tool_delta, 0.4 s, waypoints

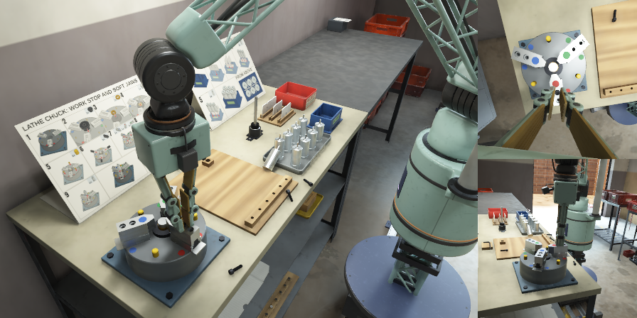R -121 546 537, 0 100 0, 78 0 62, 12. Base. Camera 701, 0 58 81, 100 -1 0

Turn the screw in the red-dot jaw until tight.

R500500501500500530488 B500500500
